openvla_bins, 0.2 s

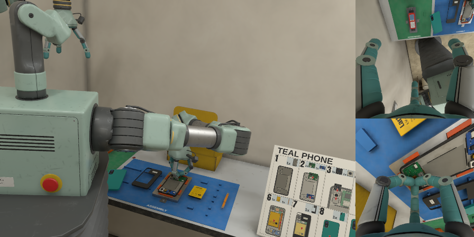R 2 238 1261, -8 94 34, -98 -2 -18, 1, tips 0 -8 133, 7 4 133, -7 4 133. L -410 -237 1094, -8 94 33, 99 5 9, 142, tips 0 82 147, 71 -41 147, -71 -41 147. Base. Camera 666, 7 -94 -33

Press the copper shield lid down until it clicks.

128 131 128 128 128 128 0 128 128 127 128 128 127 128 128 127 128 128 128 128 128 128 255 128 128 128 128 128 128 128 128 128 128 128 128
